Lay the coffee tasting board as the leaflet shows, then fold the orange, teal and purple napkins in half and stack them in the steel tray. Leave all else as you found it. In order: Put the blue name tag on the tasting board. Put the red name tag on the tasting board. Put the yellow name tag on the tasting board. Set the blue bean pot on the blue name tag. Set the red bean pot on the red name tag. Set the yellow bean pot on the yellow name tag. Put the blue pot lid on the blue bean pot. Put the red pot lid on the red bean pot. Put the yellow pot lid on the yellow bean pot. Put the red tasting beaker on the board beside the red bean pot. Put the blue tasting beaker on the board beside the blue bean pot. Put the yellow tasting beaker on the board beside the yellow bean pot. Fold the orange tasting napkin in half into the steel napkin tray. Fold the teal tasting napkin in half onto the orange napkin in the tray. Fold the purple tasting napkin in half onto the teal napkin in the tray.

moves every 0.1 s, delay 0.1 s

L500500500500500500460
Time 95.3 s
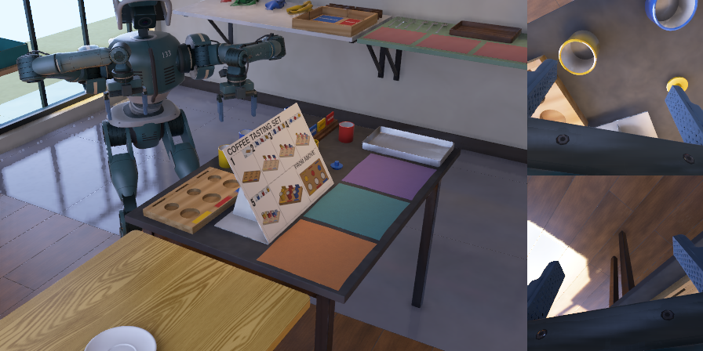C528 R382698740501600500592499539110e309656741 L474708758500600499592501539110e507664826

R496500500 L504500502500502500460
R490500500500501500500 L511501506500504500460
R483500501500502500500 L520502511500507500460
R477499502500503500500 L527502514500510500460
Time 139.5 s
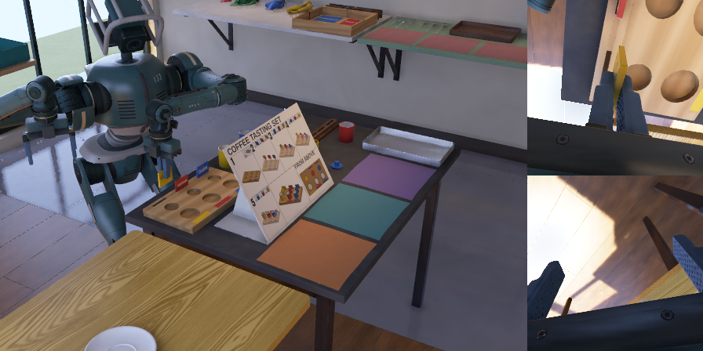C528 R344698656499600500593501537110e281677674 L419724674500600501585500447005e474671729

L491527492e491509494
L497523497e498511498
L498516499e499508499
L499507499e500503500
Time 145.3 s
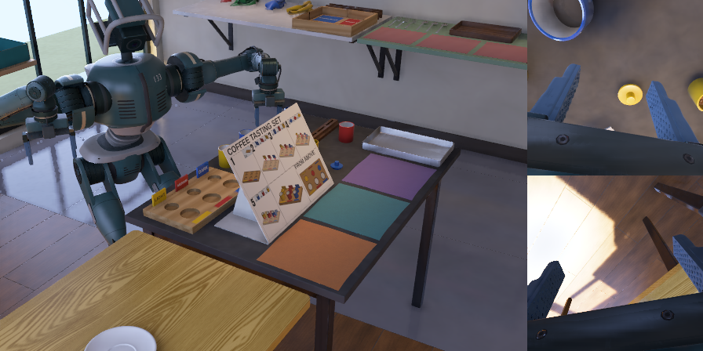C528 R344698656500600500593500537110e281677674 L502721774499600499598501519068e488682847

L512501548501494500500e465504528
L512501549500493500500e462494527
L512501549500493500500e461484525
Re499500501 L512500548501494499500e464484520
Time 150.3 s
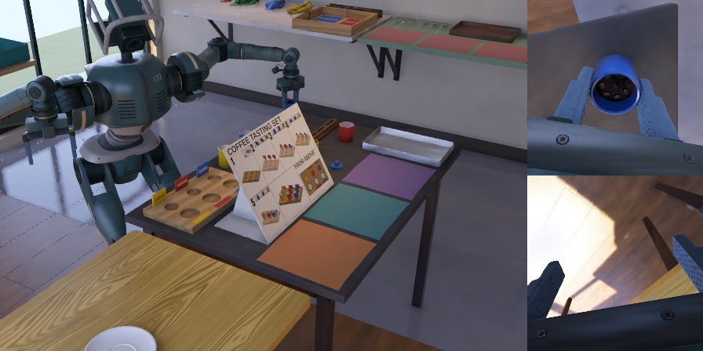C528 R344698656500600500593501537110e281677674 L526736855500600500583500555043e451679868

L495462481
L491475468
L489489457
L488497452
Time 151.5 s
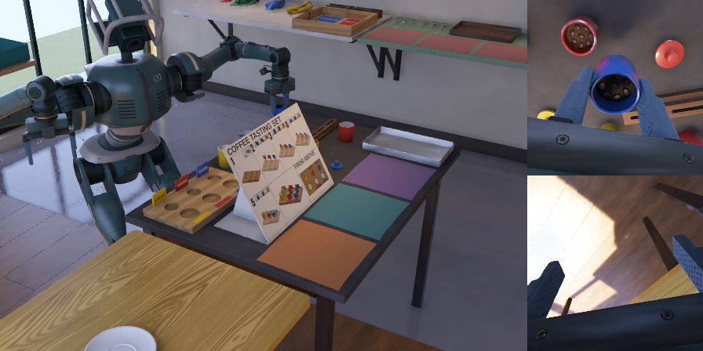C528 R344698656500600500593501537110e281677674 L513721803500600500583500555043e465676863

L487500452
L487500452
L486500452
L485500453
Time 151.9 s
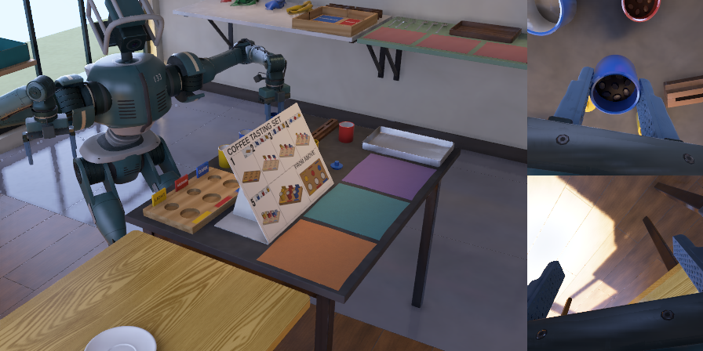C528 R344698656500600500593501537110e281677674 L507721782500600500583500555043e479677854

L483500453500501500500
L481500454
L479500455
L477500456
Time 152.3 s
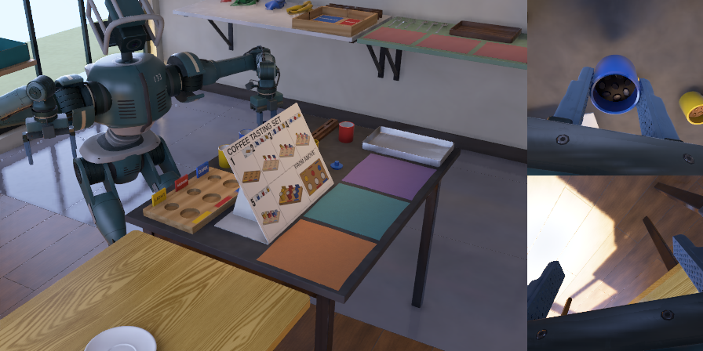C528 R344698656499600500593501537110e281677674 L499721762500600500584500555043e494679838

L475500457
L473500459e520503451
L472499460
L469499461499500499500
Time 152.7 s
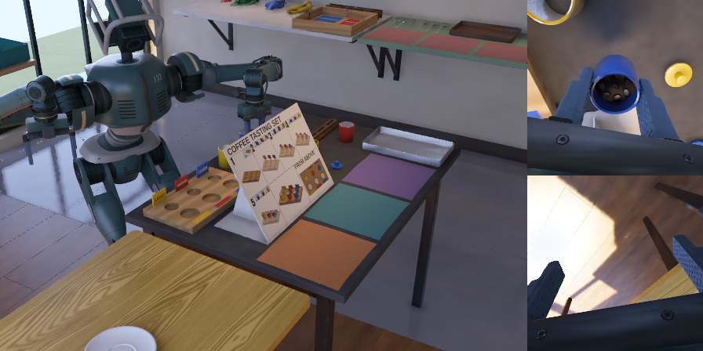C528 R344698656499600500593501537110e281677674 L490721746500600500584500555043e505683818

L467500462
L466500464
L465500465
L464500466
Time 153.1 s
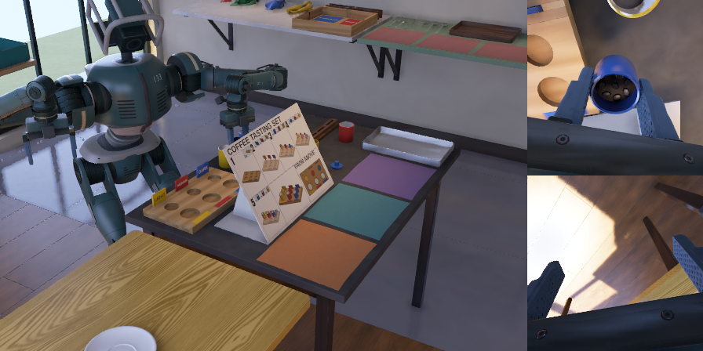C528 R344698656499600500593501537110e281677674 L474721728500600500584500555043e509684795

L464501466e493498449
L467507467e490499453
L471513471
L481521482
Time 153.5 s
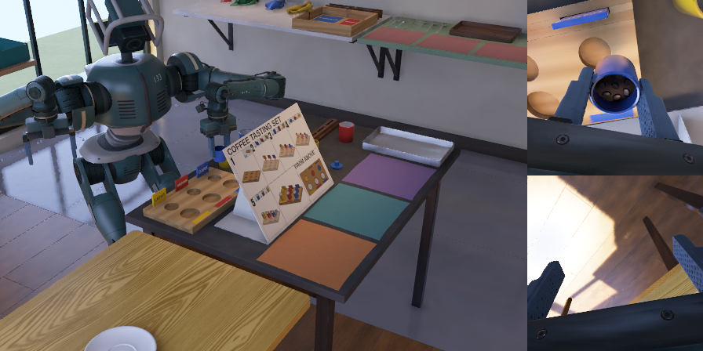C528 R344698656499600500593501537110e281677674 L461722715500600500584500555043e506684773

L492526493
L499522499
L501515501
L500507501
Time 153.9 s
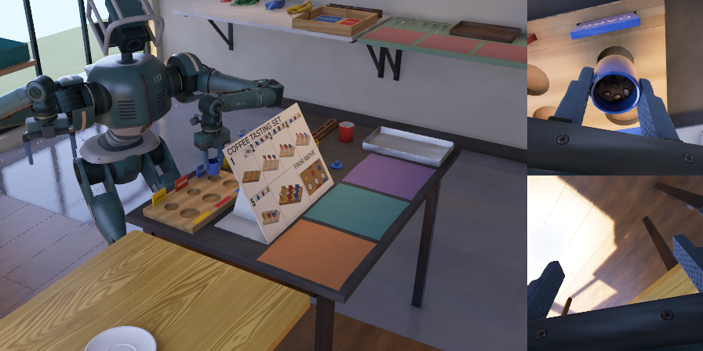C528 R344698656500600500593501537110e281677674 L456732710500600500584500555043e504688767

hold
L500500500
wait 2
L501502500
L501504500
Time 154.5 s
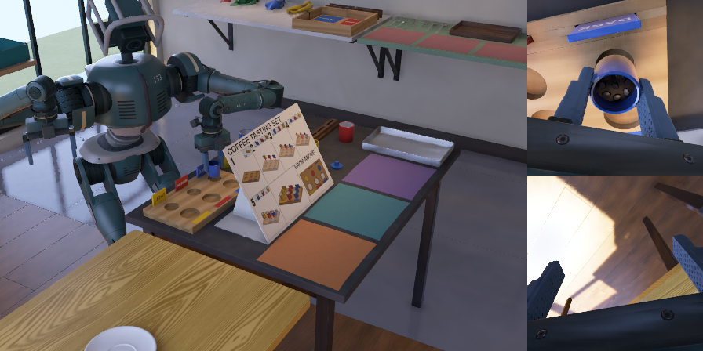C528 R344698656500600500593500537110e281677674 L456734710500600500584500555043e504689768

L500506500
L500508500501500500500
L500509500
L500508500
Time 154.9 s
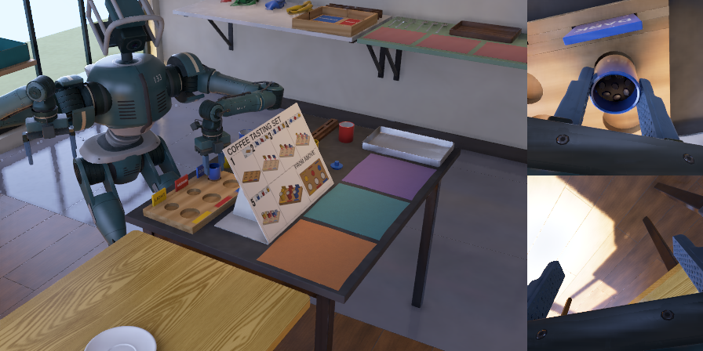C528 R344698656500600500593500537110e281677674 L456737710500600501584500555043e504691768

L500507500
L500507500
L500506500
L500504500
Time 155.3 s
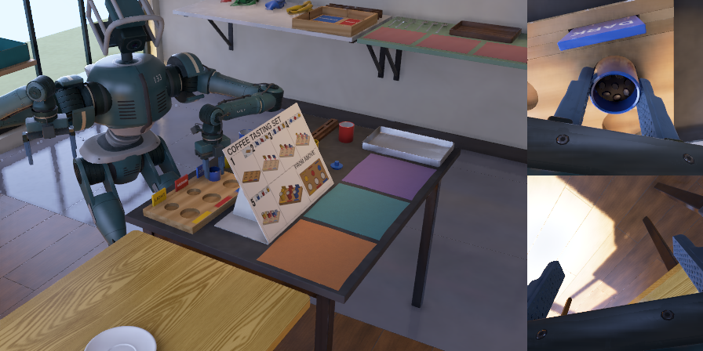C528 R344698656500600500593500537110e281677674 L456740710500600501584500555043e504692768

hold
hold
L500501500500500499521
hold
L500500500500500500500
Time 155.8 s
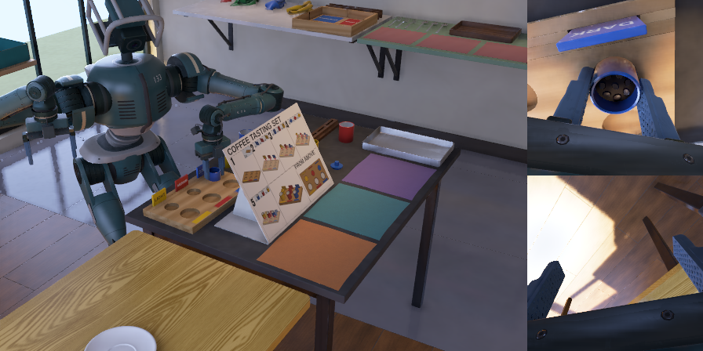C528 R344698656500600500593500537110e281677674 L456740710500600500584500555048e504693768

hold
hold
hold
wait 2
L500491500
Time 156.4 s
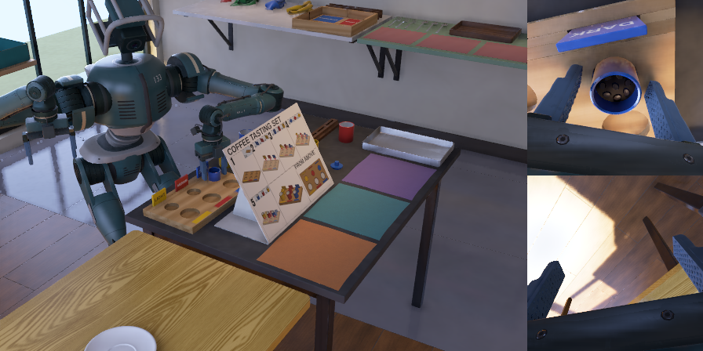C528 R344698656500600500593500537110e281677674 L456741710500600500584500555064e504693768

L500481500
L501471501
L505466504
L515472516
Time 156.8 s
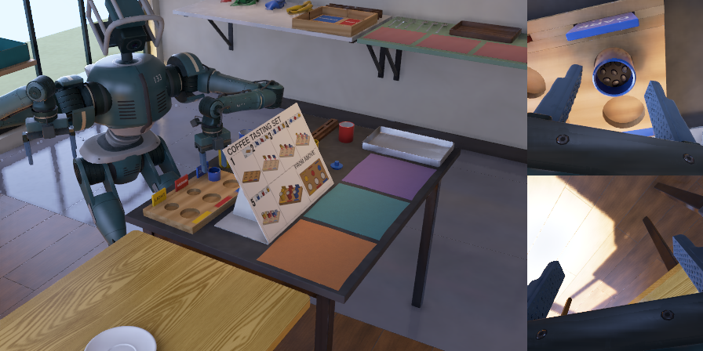C528 R344698656500600500593500537110e281677674 L456731711500600500584500555064e504690768

L527481528e512488539
L534491535
L536497536
L536500537
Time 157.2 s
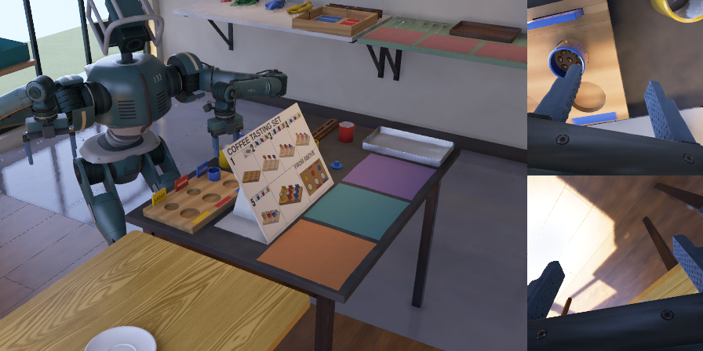C528 R344698656500600500593500537110e281677674 L468724723500600500584500555064e508685782

L536500538
L534500540
L532501541
L529501543
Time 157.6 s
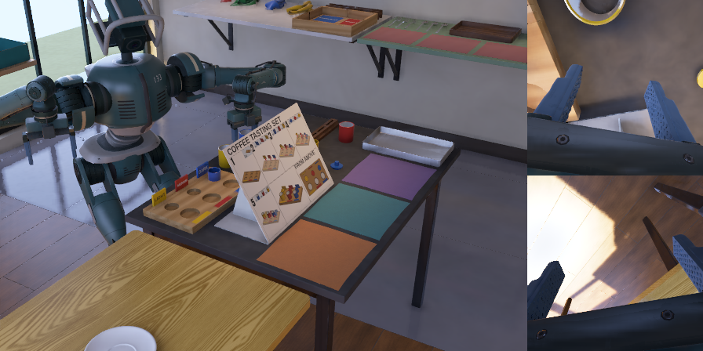C528 R344698656500600500593500537110e281677674 L483724739500600500584500555064e508684806

L526500544500500500500
L522500546
L519500548
L515499549
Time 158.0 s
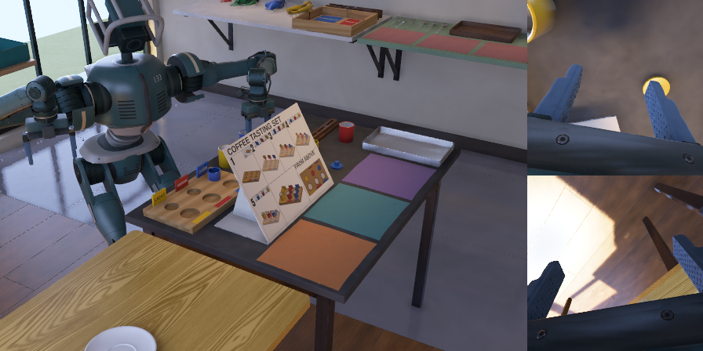C528 R344698656500600500593500537110e281677674 L493725756500600500584500554064e499682831

L512499551
L509500551
L507501552500499501500e453494541
L506501551e453496534
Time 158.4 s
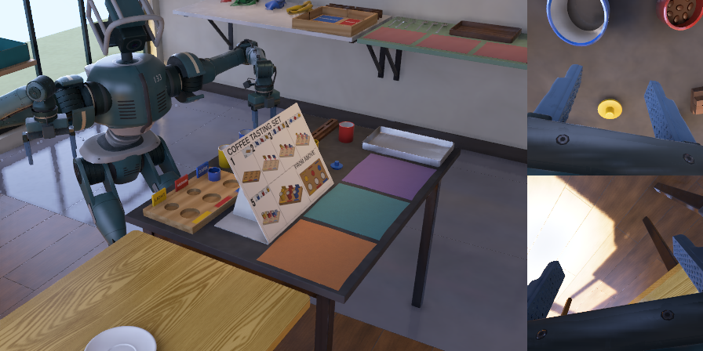C528 R344698656500600500593500537110e281677674 L499725781501600500584500555064e482676852

L505505549e454497528
L504518539e463497520
L503531527e475498512
L502536514e490498504
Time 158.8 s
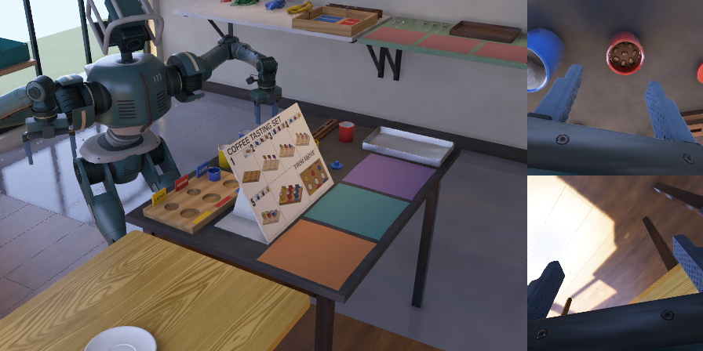C528 R344698656500600500593500537110e281677674 L500728798500600499583500555064e463675864

L500532504e499499501
L500523500
L500515500
L500508500
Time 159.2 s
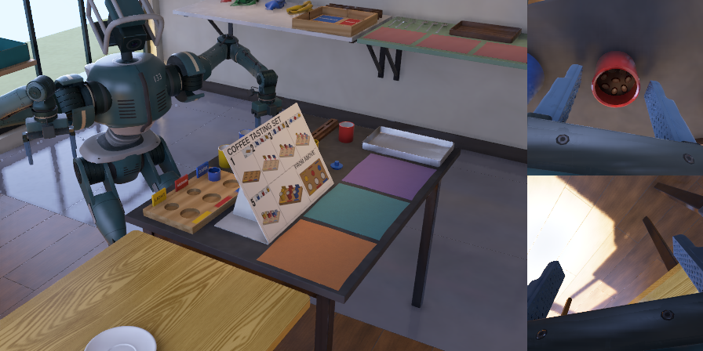C528 R344698656500600500593500537110e281677674 L501742801500600500583500555064e461675865

hold
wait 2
L500500500500500500495
hold
hold
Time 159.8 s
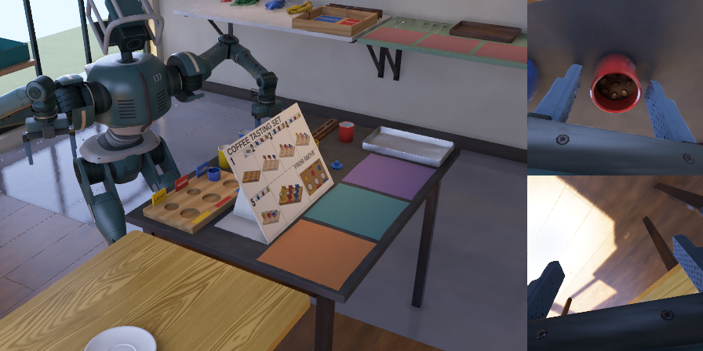C528 R344698656500600500593500537110e281677674 L501743801500600500583500555064e461674864

L500500500500500500495
hold
L500500500500500500495
hold
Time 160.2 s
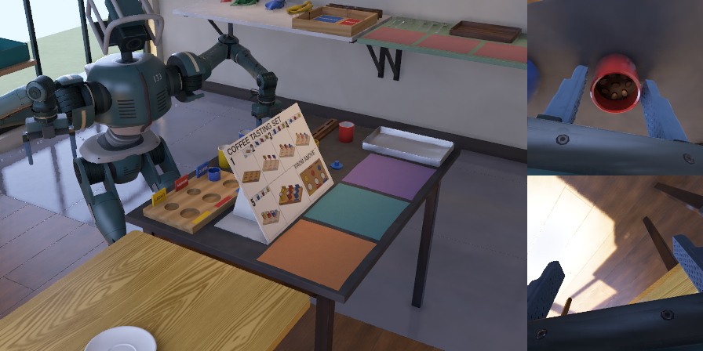C528 R344698656500600500593500537110e281677674 L501743801500600500583500555054e461674864

L500500500500500500495
hold
L500500500500500500495
hold
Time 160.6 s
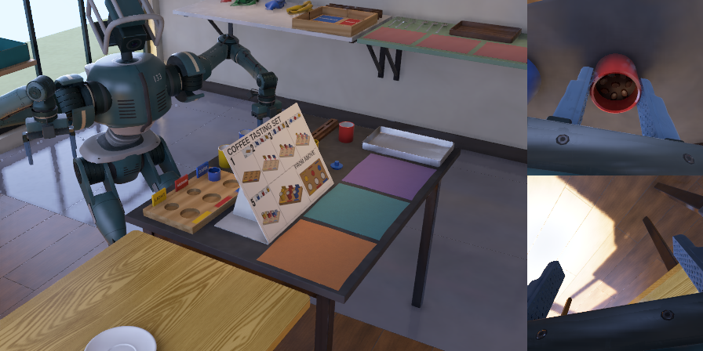C528 R344698656500600500593500537110e281677674 L501743801500600500583500555044e461674864

hold
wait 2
L500491500
L500482500
L500472500
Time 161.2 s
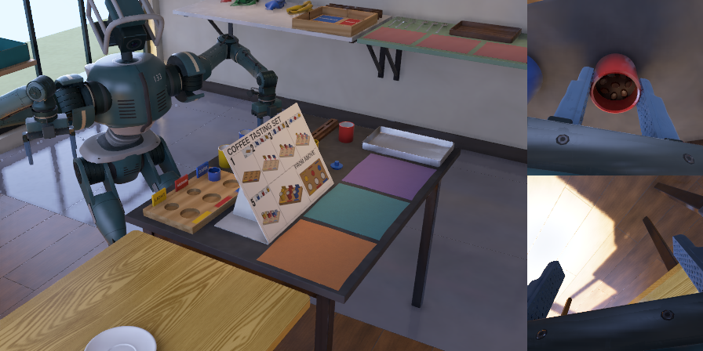C528 R344698656500600500593501537110e281677674 L501741801500600500583500555043e461674865

L500466498e499503500
L499461490e509505496
L497462480
L495475467
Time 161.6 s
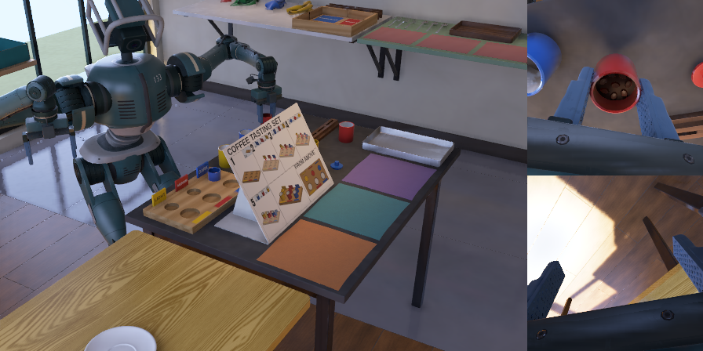C528 R344698656500600500593500537110e281677674 L501726799500600500583500555043e461675864

L494490456
L493497450
L492499450
L491500450500500500500
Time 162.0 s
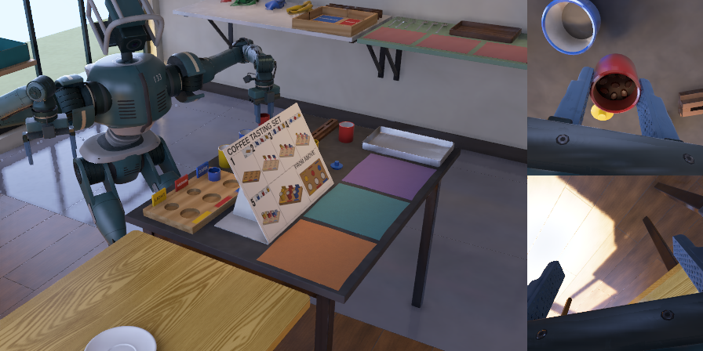C528 R344698656500600500593501537110e281677674 L498721780500600500583500555043e478676855

L491501451
L488500452
L485500452
L482500453500501499500
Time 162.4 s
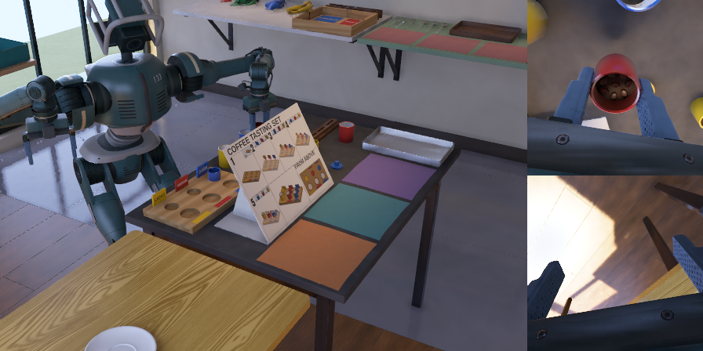C528 R344698656500600500593501537110e281677674 L493721759500600500583500555043e496680836

L480500454e523507444
L477500455e518504447
L475500457
L473500458
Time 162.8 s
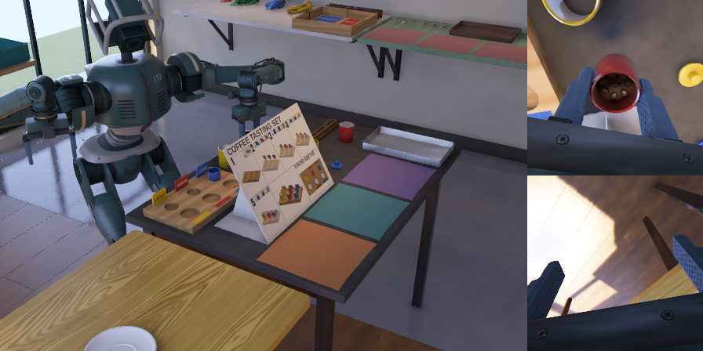C528 R344698656499600500593501537110e281677674 L484721740500600501584499555043e507683812

L472499459
L470500460
L469500461e496491449
L468500462499500500500e492488451
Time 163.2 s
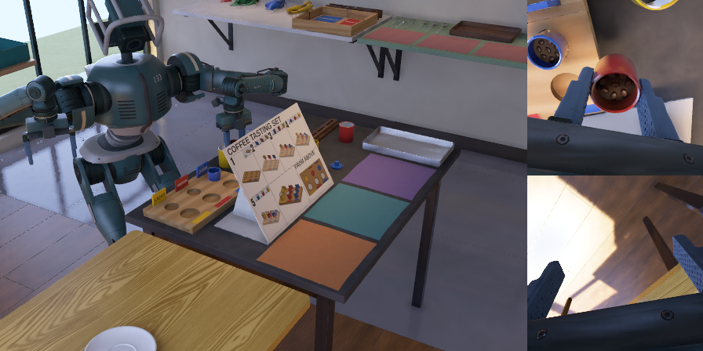C528 R344698656499600500593501537110e281677674 L471721722500600501584499555043e509685788

L467499462e489492452
L467500462
L468500462
L467500463
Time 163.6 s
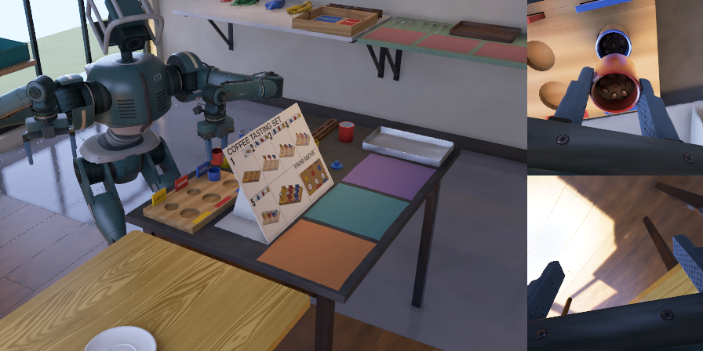C528 R344698656499600500593501537110e281677674 L459721708500600501584499555043e504681766

L467501463
L470507465
L474515470
L484523482
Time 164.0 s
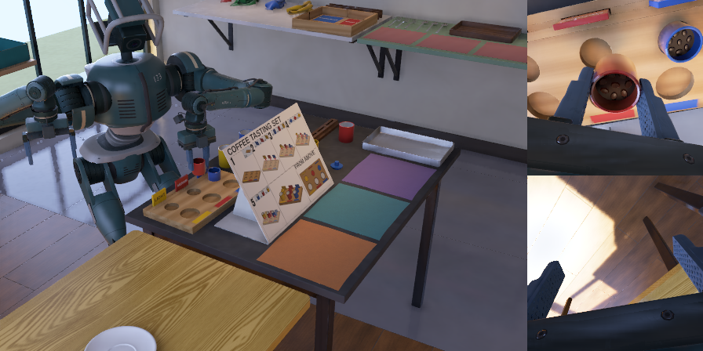C528 R344698656499600500593501537110e281677674 L445722692500600501584499555043e494681748

L494527493
L500523499e502508503
L500516500e501504501
L500507500
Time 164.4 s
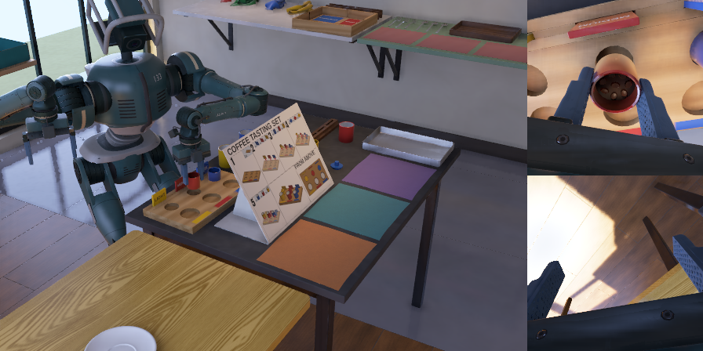C528 R344698656500600500593500537110e281677674 L441733687500600500584500555043e491686743

hold
hold
hold
L500502500
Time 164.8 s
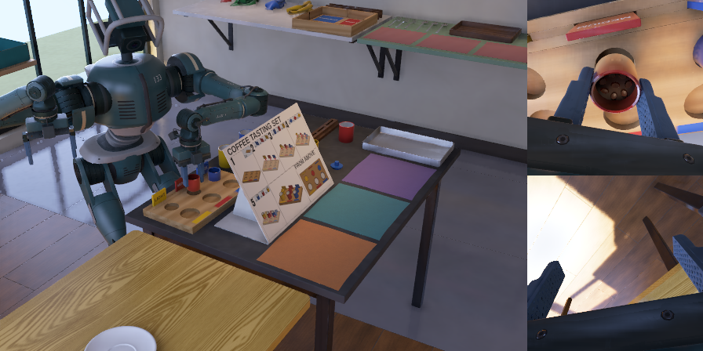C528 R344698656500600500593500537110e281677674 L441734687500600500584500555043e491687744

L500504500
L501506500
L500507500
L500507500
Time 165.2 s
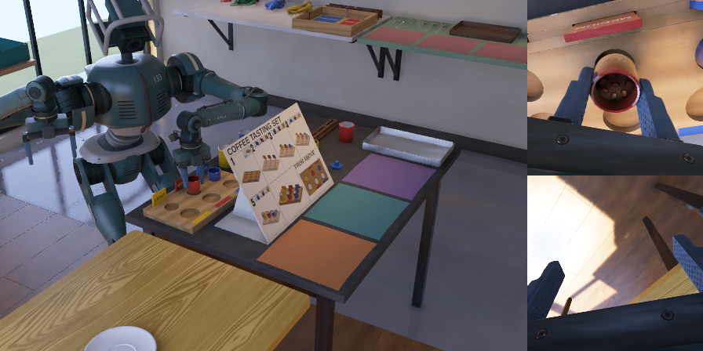C528 R344698656500600500593500537110e281677674 L441736687500600500584500555043e491687744

L500507500
L500507500
L500507500
L500505500
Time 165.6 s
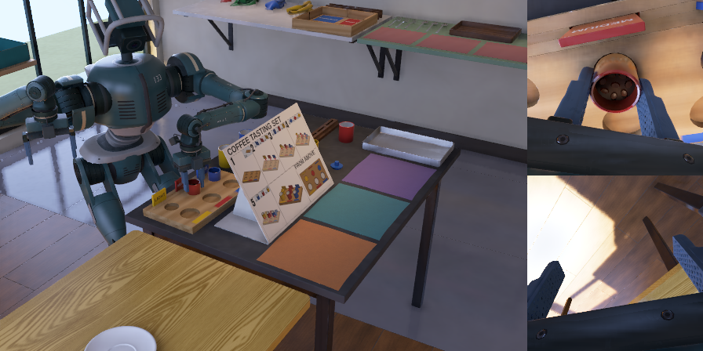C528 R344698656500600500593500537110e281677674 L441739687500600500584500555043e491689744

L500504500
hold
hold
L500501500500500499521
hold
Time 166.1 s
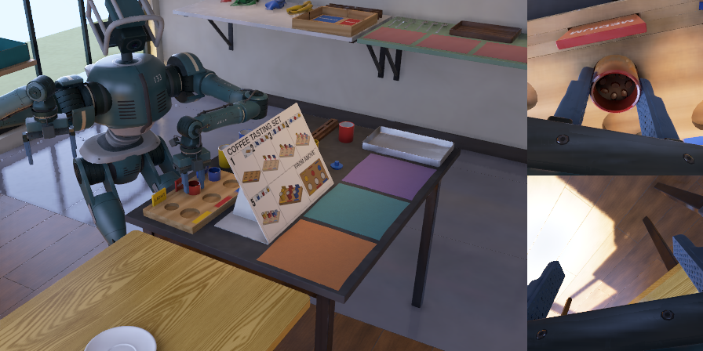C528 R344698656500600500593500537110e281677674 L441740687500600500584500555043e491690744

L500500500
hold
hold
hold
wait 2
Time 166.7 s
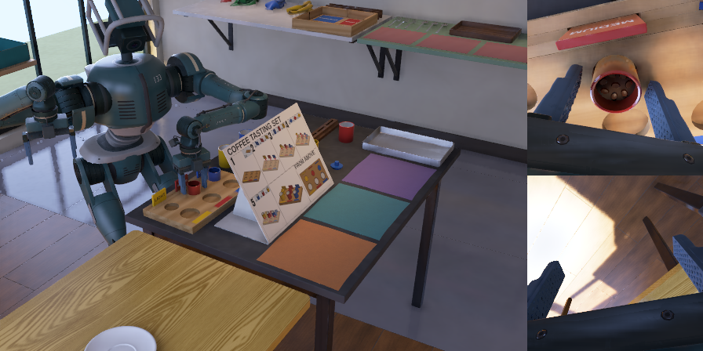C528 R344698656500600500593500537110e281677674 L441740687501600500584499555064e491690744

L500491500
L500482501
L501472502500500501500
L504468505
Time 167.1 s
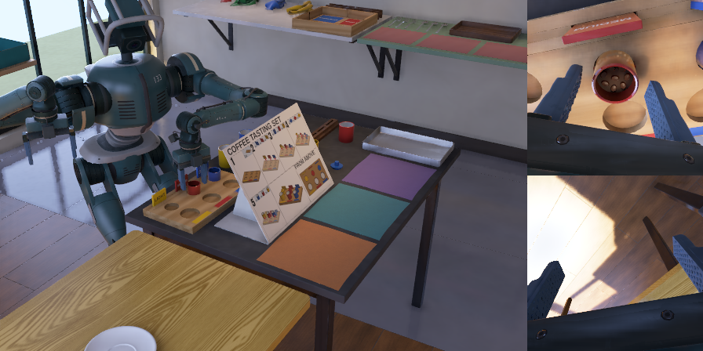C528 R344698656500600500593500537110e281677674 L441735687501600500584500555064e491688744

L514472516
L524481529
L531491537e526495539
L532497539
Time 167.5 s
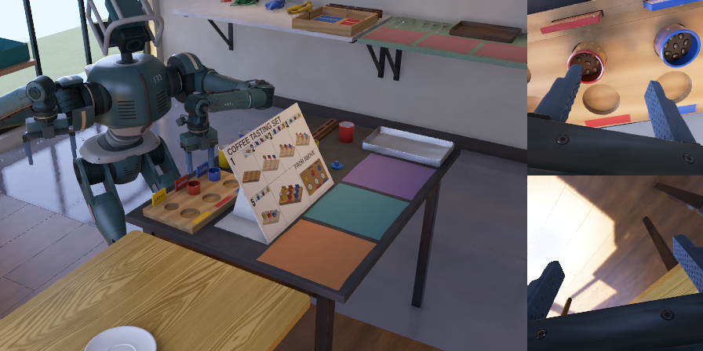C528 R344698656500600500593500537110e281677674 L448725696500600500584500555064e496683750

L533500540
L533501540
L533501540
L532500540
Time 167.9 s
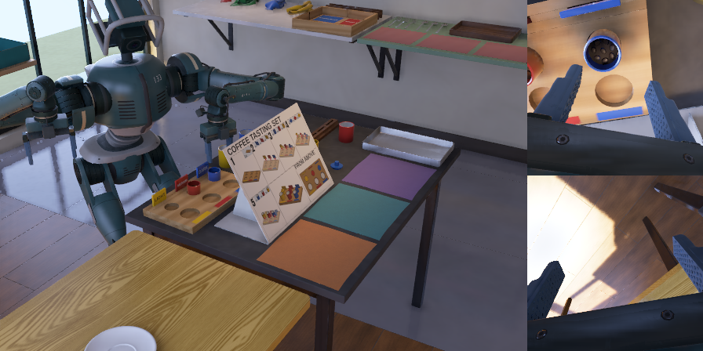C528 R344698656500600500593500537110e281677674 L463724713500600499584500555064e505683770

L532500540
L533500539
L533500539
L534500539
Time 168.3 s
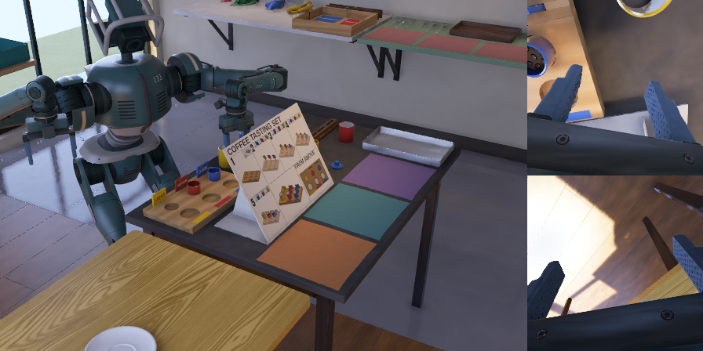C528 R344698656500600500593500537110e281677674 L477725730500600500584500555064e509684794

L535500538500500501500
L535500537
L537500535
L538500534
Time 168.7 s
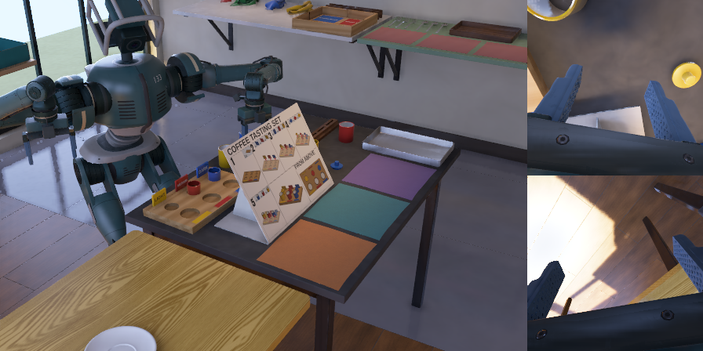C528 R344698656500600500593500537110e281677674 L492724746499600499584501555064e505683818

L540500532
L542500530
L543500526
L545500524
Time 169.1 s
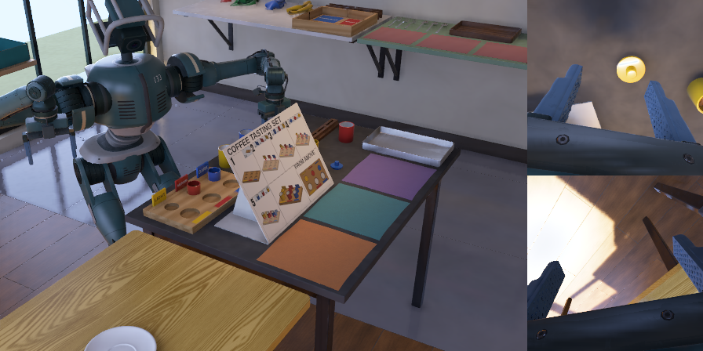C528 R344698656500600500593500537110e281677674 L509725760499600499584501555064e498681833

L547500521
L548501518
L548502515
L547505514
